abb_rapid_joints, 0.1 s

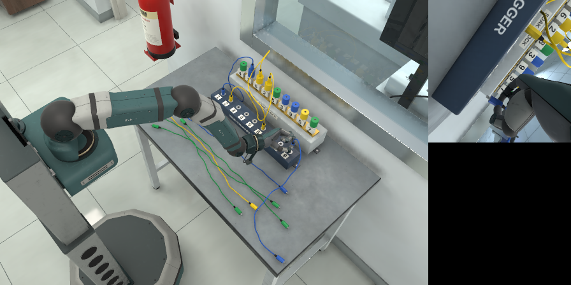R joints 27 89 68 -61 -85, 709 -365 903, 43 -89 -13, 90 44 0, 2, tips 18 34 106, 19 58 108, 7 45 63. Torso joints 805. Base. Camera -70 -766 2125, 38 42 -82, 73 -68 -1
MoveAbsJ [26.8,89.1,67.8,-61.2,-85.4], vmax, fine, tool0;
g_MoveTo 2.2;
Set_thumb [17.9,34.0,106.0];
Set_index [18.5,57.8,107.7];
Set_middle [6.5,44.7,63.1];
Set_torso [805.1];
Set_base [0.0,0.0,0.0];

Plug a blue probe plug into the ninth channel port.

MoveAbsJ [26.7,90.1,66.8,-61.2,-85.2], vmax, fine, tool0;
g_MoveTo 0.0;
Set_thumb [18.9,38.0,105.0];
Set_index [19.5,52.8,105.7];
Set_middle [6.5,45.1,63.8];
